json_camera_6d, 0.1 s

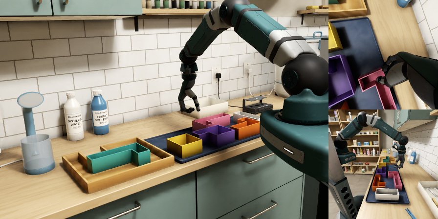R 138 2 1314, 57 81 -9, -68 53 51, 9, tips 15 37 124, 22 61 102, 5 62 109. Base. Camera 441, -4 -97 -25
{"arm": {"position": [0.138, 0.002, 1.314], "rotation": [-0.457, 0.233, -0.858, -0.679, 0.531, 0.506], "gripper": 0.009, "thumb": [0.015, 0.037, 0.124], "index": [0.022, 0.061, 0.102], "middle": [0.005, 0.062, 0.109]}, "base": [0.000, 0.000, 0.000]}

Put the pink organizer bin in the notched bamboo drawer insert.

{"arm": {"position": [0.174, -0.002, 1.352], "rotation": [-0.721, 0.203, -0.662, -0.525, 0.464, 0.714], "gripper": 0.010, "thumb": [0.015, 0.036, 0.125], "index": [0.022, 0.061, 0.102], "middle": [0.005, 0.062, 0.108]}, "base": [0.000, 0.000, 0.000]}
